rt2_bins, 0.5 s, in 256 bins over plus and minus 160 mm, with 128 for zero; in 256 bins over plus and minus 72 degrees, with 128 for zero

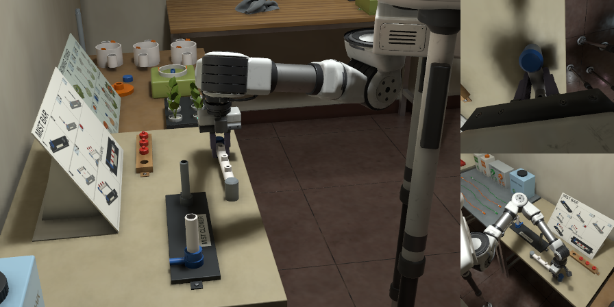R 629 -113 28, 0 -1 -100, -92 -38 1, 24. Base. Camera 206 1382 803, 23 -86 -45, -97 -24 -3

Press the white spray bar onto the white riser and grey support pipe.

0 128 132 148 128 128 131 221 128 128 128
